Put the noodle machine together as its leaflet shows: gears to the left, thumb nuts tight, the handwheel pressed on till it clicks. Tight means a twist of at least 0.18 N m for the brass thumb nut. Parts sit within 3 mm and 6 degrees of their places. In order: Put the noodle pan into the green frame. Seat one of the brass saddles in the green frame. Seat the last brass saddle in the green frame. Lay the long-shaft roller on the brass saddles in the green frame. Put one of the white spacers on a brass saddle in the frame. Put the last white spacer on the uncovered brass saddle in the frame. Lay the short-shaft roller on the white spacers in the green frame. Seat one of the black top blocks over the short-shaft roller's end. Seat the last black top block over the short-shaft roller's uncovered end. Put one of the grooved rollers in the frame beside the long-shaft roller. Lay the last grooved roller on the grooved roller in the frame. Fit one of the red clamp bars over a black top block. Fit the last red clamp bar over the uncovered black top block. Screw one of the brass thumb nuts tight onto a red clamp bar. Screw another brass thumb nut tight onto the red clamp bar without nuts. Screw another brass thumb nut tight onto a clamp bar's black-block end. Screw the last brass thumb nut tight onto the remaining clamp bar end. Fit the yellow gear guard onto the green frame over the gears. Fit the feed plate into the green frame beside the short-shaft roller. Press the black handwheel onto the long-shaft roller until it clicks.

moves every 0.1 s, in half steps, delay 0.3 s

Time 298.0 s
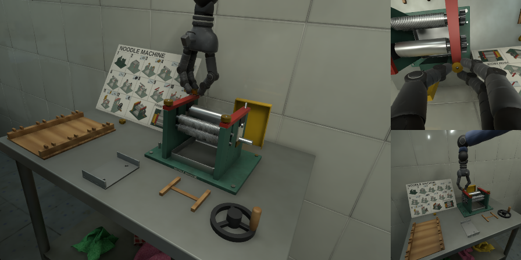C524 R506544437500600500429500571013t500481676i515519678m485513678e548427342

R496496497500594500500e498518500
R496496497500594500500
R495496497500590500500e496494507
R496496499500582500500
R496496499500558500500e494500509
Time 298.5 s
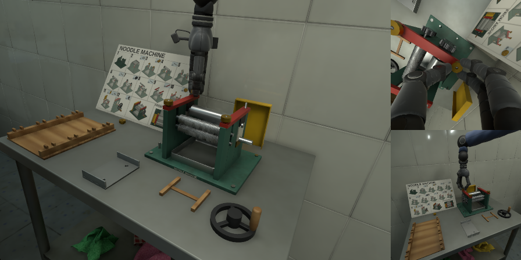C524 R505544436500600500511500599013t500480676i515518678m485513678e548431341

R496496497500526500500
hold
hold
Rt500510496i500495498
Rt500509497i500495499
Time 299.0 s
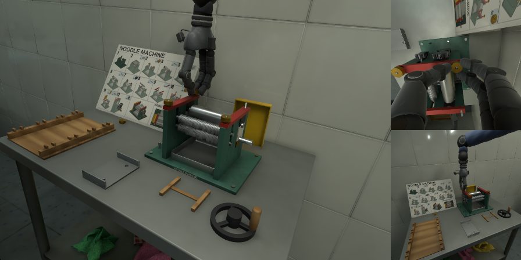C524 R505544436500600500566500575013t500480676i515518677m485513678e548430341

R496496499500496500500t500504499i500497500m500498499
R496496499500490500500t500499500i500499500m500501500
R496496499500466500500t500498500i500501500m500502500
R496494499500432500500t500497500i500503499m500503500
R496492497502410500500t500496500i500504499m500504500e499484506
R498492498502404500500t500495500i500506500m500511500e499480506
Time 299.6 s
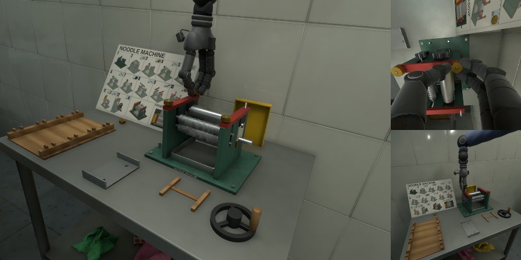C524 R505544436500600500563500578014t500479677i515518678m485513678e548430341

R498492498500406500500t500497500i500504501m500512500e497482505
R498494498500406500500
R500496498500404500500m500503500
R500496498500404500500m500499500
R500496498502406500500e496484507
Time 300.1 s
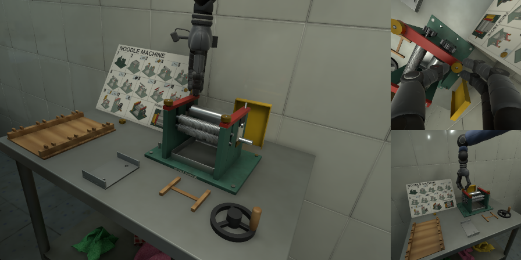C524 R505544436500600500490500599028t500473677i515524678m485523678e548426342

R500496500502406500500
R498496500500406498500
R498496500500404498500
R498496500500406500500e492484511
R498498498500406500500
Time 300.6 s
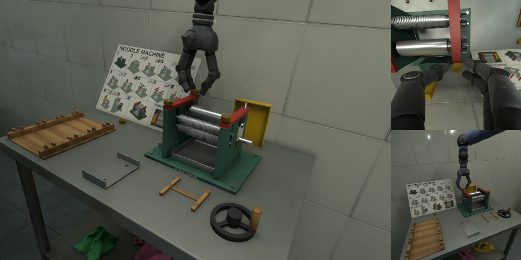C524 R505543437499600500416500554029t500473677i515525678m485526678e547421343

R498496500502404500500
R498496500502404500500e495482507
R498494500500402500500
R496494499500400500500
R494496499500400500500
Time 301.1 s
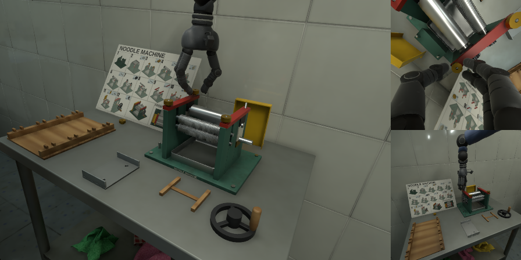C524 R505544437500600500405500467029t500473677i515525678m485525678e546417345

R494496499500402500500e489484514
R496498499500402500500
R496496499502402500500e489476512
R497496495502400500500
R495494497502402500500
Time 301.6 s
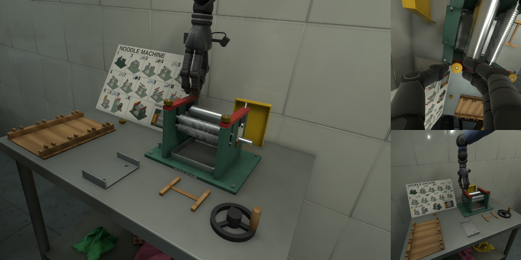C524 R505543437500600500471500404029t500473677i515525678m485525678e544411347

R495498495500402500500
R496496497500400500500e482478517
R496496497500402500500
R497496495500402500500
R497494495500400500500
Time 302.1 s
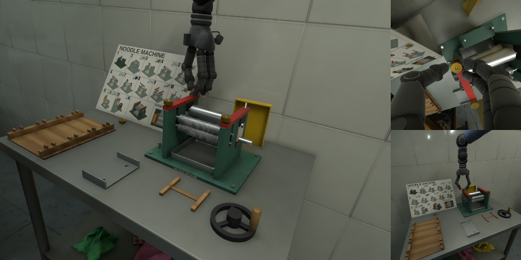C524 R504543437500600500560500420029t500473677i515525678m485525678e542405349

R497496495502406502500e495492505
R497496495500416502500e497504504
R499496496500438500500
R498498498500468500500
hold
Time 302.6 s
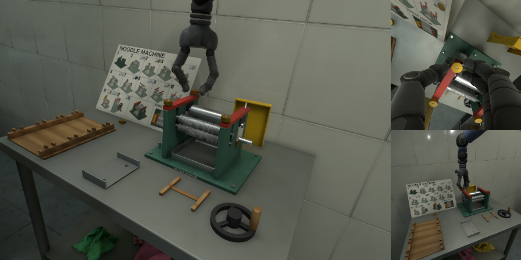C524 R504543437500600500600500501029t500473677i515525678m485525678e540398351

hold
hold
R498498498502502498500t500505500i500494500m500495500
R498500500502504498500
R496500499500506500500t500505500i500494500m500495500
R496498499500506500500t500505500i500494500m500495500
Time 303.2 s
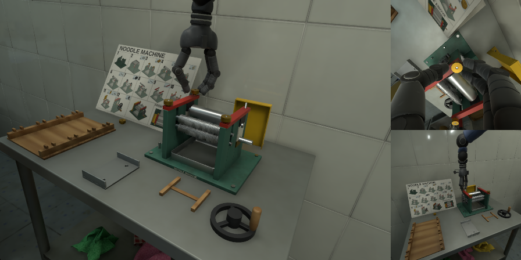C524 R504544437500600500596500529029t500473677i515525678m485525678e540398351

R498496498500514500500t500505500i500494500m500495500
R498496498500528500500t500501500i500494500m500495500
R498496500500558500500t500502499i500498499m500499499
R498496500500586500500t500506498i500496498m500497499
R498498500500598498500t500510496i500494497m500494497
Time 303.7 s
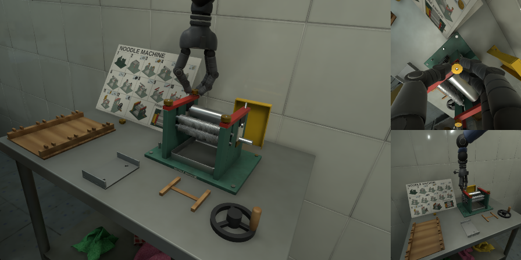C524 R504544437500600500598500522015t500480677i515517679m485518678e540399351

R498496500500600498500t500512496i500492497m500492497e502530500
R498496500500600500500
R498496500500600500500t500510496
R498496498500600500500i500492497
R500496498500600500500e505526497
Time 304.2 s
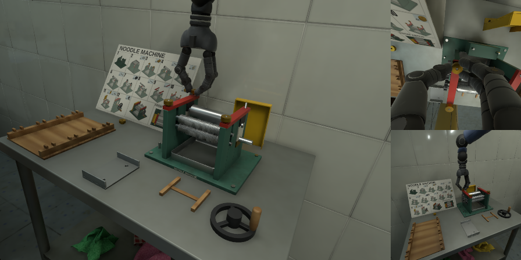C524 R504544437500600500586500449013t500481677i515515678m485517678e542405349

R500496498500598500500
R498494498500596500500
R498494498500596500500e502522500
R498496498500596498500
R498494498500598498500
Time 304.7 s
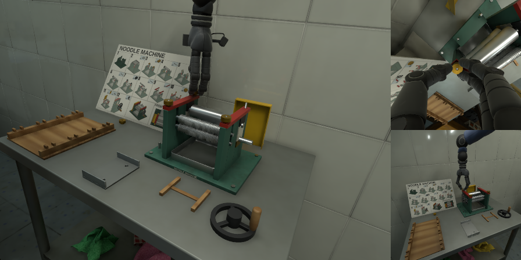C524 R505544438500600500509500400013t500481676i515515678m485517678e544412347

R498494498500596500500
R498496498500596500500e501522496
R498496498500596500500
R498494498500596500500
R496494497500596500500e501518496
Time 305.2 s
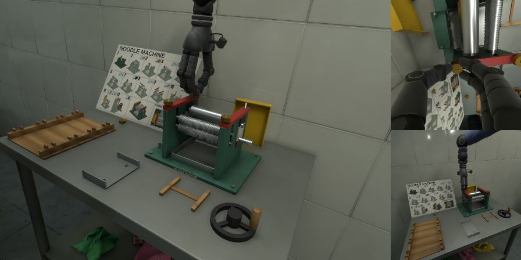C524 R505544437500600500427500432013t500481676i515516678m485518678e546418345

R496494497502596500500
R496494499500598500500
R496494497500598500500
R496494499500596500500e498514502
R496494499500596500500
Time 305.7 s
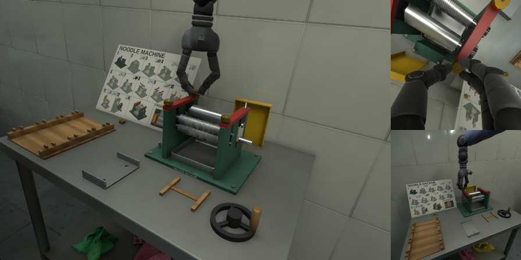C524 R505544437500600501401500517013t500481676i515516678m485517678e547422343

R496494499500596500500
R496494499500596500500
R496494499500596500500e498514500
R496494499500596498500
R496494499500596498500
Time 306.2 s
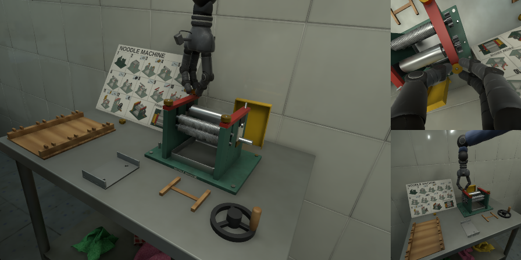C524 R505544436500600500454500589013t500481676i515515678m485517678e548427342

R496494499500594500500e498498502
R498494500502588500500e496490507
R498494500500564500500
R498494500500530500500
hold
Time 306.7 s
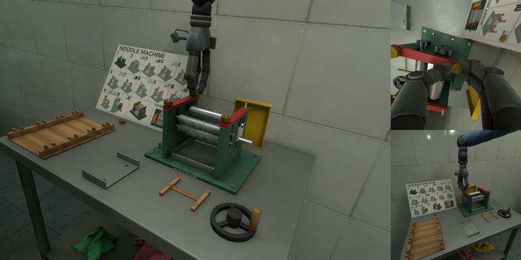C524 R504544436500600500541500591013t500481676i515515678m485517678e548430341

hold
R498494498500494500500t500508497i500495498m500495498
R498494498500482500500t500503499i500498499m500498499
R499492496502450500500t500499500i500501500m500501500
R499490496502420498500t500498500i500502500m500502500e499484506
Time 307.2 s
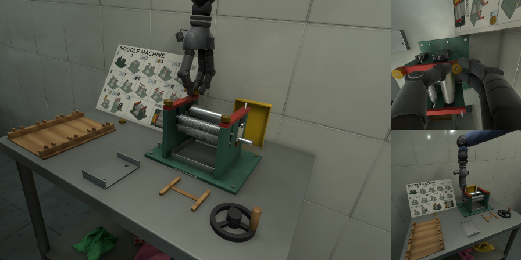C524 R504544437500600500566500575013t500481677i515515678m485517678e547430342

R501490496500406498500t500497500i500503500m500504500e496482507
R498490498500404500500t500496500i500503500m500505500e496484507
R498494498500404500500t500494500i500508499m500506500e496484507
R500496498500404500500t500497500i500507499
R500498498500406500500i500504499
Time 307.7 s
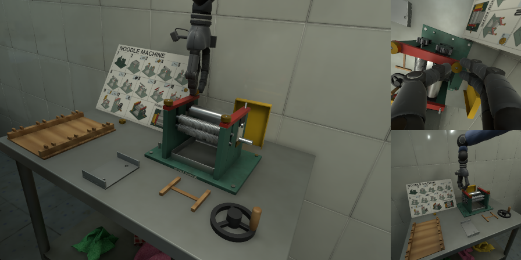C524 R504544436501600501528499596017t500478677i515518679m485518678e548426342

R500496500500406500500i500501500
R500496500500406498500e491484513
R498496500500406498500
R498496500500406500500
R498498498500406500500e494488509
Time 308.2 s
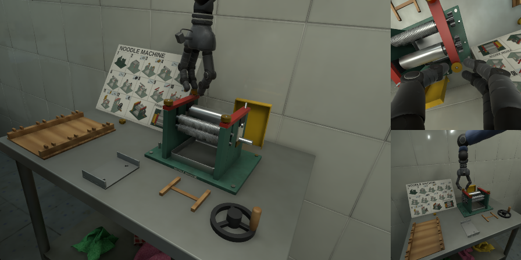C524 R505543436500600500434500575029t500473677i515525678m485525678e548422343

R498496500500406500500
R498494500500404500500e491484513
R498496500500404500500
R496496499502402500500e494482511
R496496499502402498500
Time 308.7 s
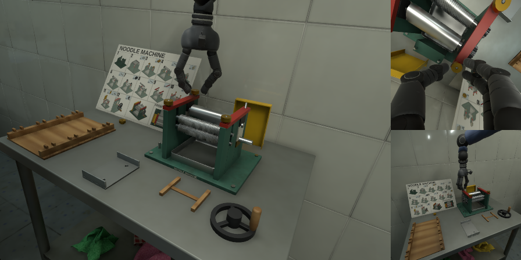C524 R505543437500600500400500504029t500473677i515525678m485525678e546417344

R496494499502400498500
R496496497500402500500e489482512
R496496499500402500500
R494496499500400500500
R495498497500400498500e487482514
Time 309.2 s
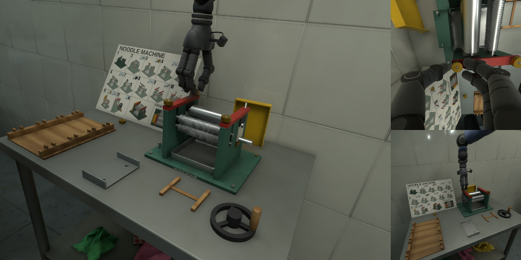C524 R505543437500600501444501417029t500473677i515525678m485525678e545412346

R496496497500402498500
R497496495500400500500e485478515
R495496497500400500500
R496496497500402500500
R497496495500402500500e485480513
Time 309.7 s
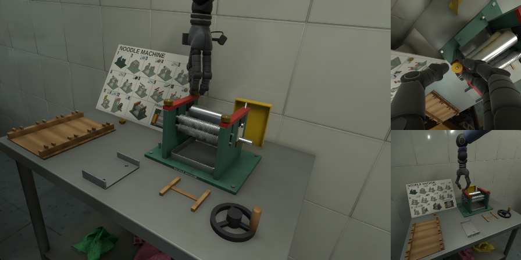C524 R504543438501600500534500406029t500473677i515525678m485525678e542405349

R497496495500400500500
R497494495500402500500
R499496496500410500500e497504504
R499496496500420500500e512530492
R499498494500450500500
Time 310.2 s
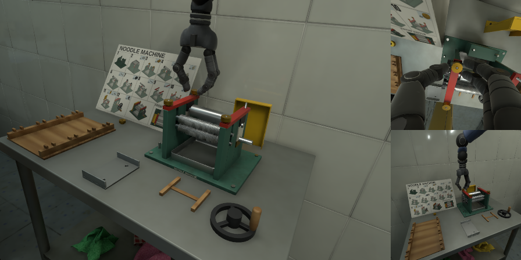C524 R504543437501600500596499472029t500473677i515525678m485525678e539397352

R498496498500480500500
hold
hold
hold
hold
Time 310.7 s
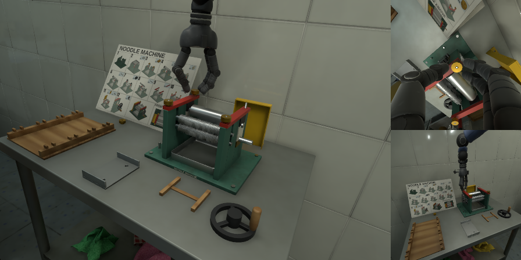C524 R504543437500600500595500530029t500473677i515525678m485525678e540399351

R499502496500502500500t500506500i500495500m500495500
R499506496500504502500
R498504498500506502500t500506500i500495500
R498498500500506500500t500506500i500495500m500495500
R498496500500514498500t500506500i500495500m500495500
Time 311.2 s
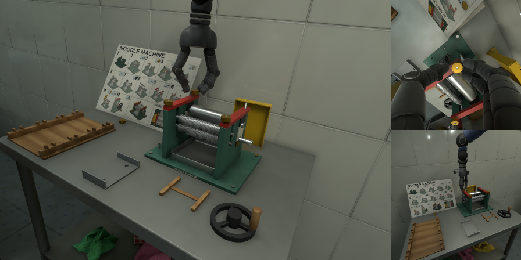C524 R504543437500600500595499530029t500474677i515525678m485525678e540399351

R498496498500528500500t500500499i500495500m500495500
R498496500500558500500t500503499i500499500m500499500
R498498500500586500500t500507497i500497498m500498498
R498498500500600500500t500511497i500495498m500496498
R500496500500602500500t500512495i500493497m500493497
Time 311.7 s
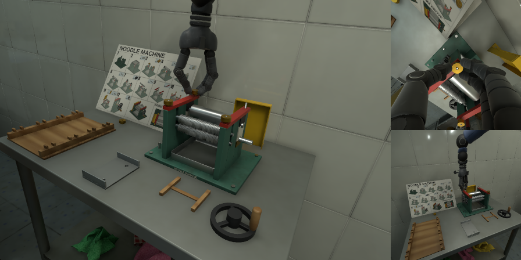C524 R504544437500600500599500517015t500481678i515518679m485518678e541401350

R500496500500600498500e505528497
R500496498500598498500t500511496
R500496498500596500500m500493498
R500496498500598500500e503526496
R501496496498596500500
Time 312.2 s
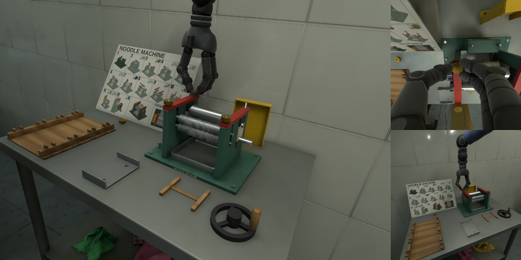C524 R504544438500600500575501434013t500482677i515517678m485518678e543408348

R501496496498596500500
R501496496500596500500e502522498
R501496496500596500500
R499496496500596500500
R499496496498598500500
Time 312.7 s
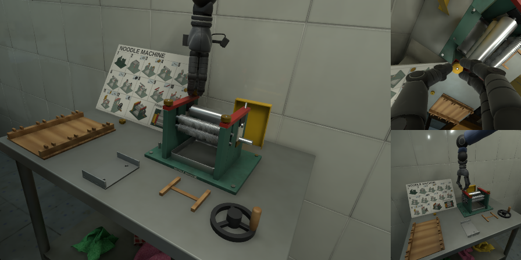C524 R505545438500600500493500400013t500482677i515517678m485517678e545415346

R499496496498598500500e498520500
R497494495500596500500
R497494495500596500500
R497496495498596500500
R497496495498596500500e498518500
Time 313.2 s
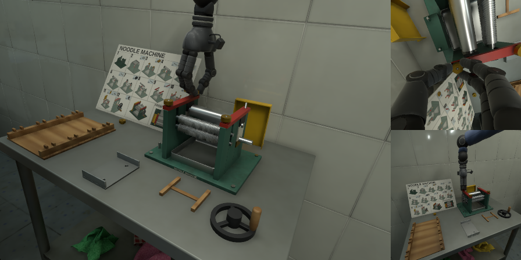C524 R505545437500600500416500445013t500482677i515517678m485518678e547420344

R495494497500596500500
R495494497500598500500
R495494497500596500500e498518498
R495496497500596500500
R494496499500596500500
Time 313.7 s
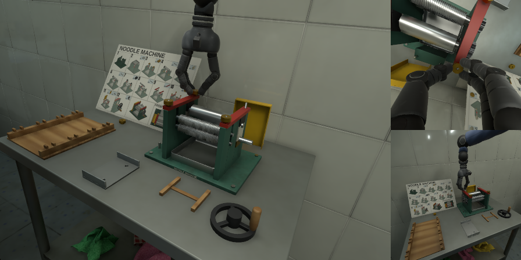C524 R506545437500600500406500533013t500482677i515517678m485518678e548425342

R494494499500596500500e495520503
R496494499500596500500
R496496501500596500500
R496494501500596500500e495514503
R496494501500594500500e497496504
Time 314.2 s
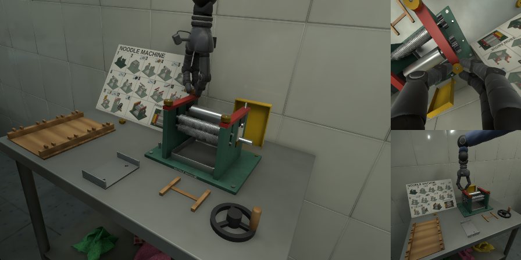C524 R505545436500600500469500595013t500482677i515517678m485518678e548429341

R496494501500590500500e497490505
R498494502500568500500
R498494500500532500500
R498494500502508500500
hold
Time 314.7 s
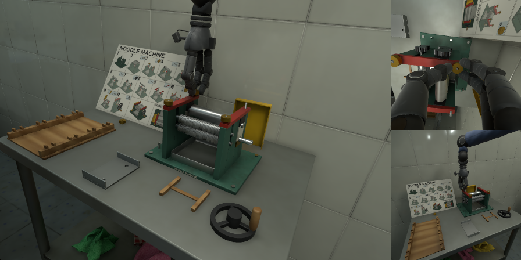C524 R504545436500600500554500584013t500482677i515517678m485517678e547430341

hold
R498496498500500500500
hold
hold
hold
R498494500500494500500t500507497i500496498m500495498
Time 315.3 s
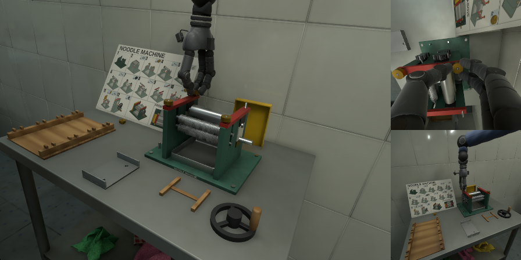C524 R504545436500600500566500575013t500482677i515517678m485517678e548431341

R500494500500482500500t500502500i500499500m500499500
R500492500502450500500t500499500i500501500m500501500
R500490498502418498500t500498500i500502500m500503500
R500492498500404498500t500497499i500504500m500504500e497486505
R500492498500402500500t500495499i500506500m500506500e496482507
R500494498500402500500t500494499i500506500m500506500e496482507
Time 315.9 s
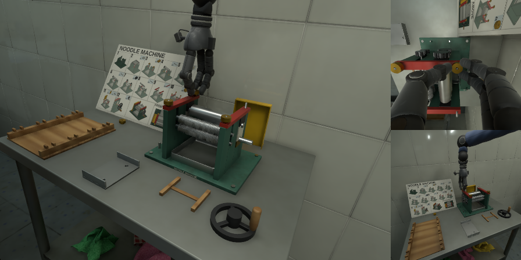C524 R504544436499600500551500586015t500480678i515518678m485518678e548430341

R500496498500404500500i500503500m500504500
R498496498500404500500t500498500
R500496498502404500500e496486507
R498496498502402500500t500501500
R498496500502404500500
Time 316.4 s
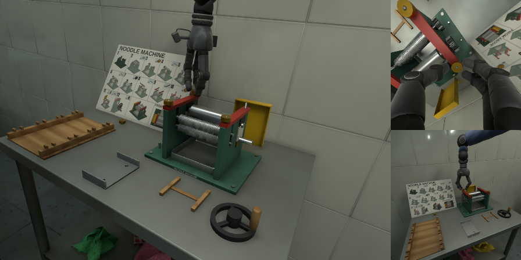C524 R505544436500600500463500593029t500473677i515524678m485525678e548425342

R498496500500402498500e491486513
R500496500500402498500
R498496502500402500500
R498498500500402500500e492484509
R496496499502402500500
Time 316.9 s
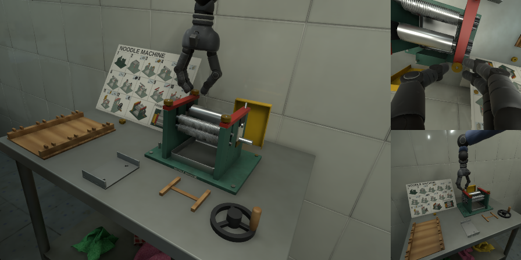C524 R505544437500600500404500527029t500473677i515524678m485525678e547421343

R496494499502404500500
R496496499502402500500e492480511
R496496499500402498500
R496496499500402498500
R496496497500402500500
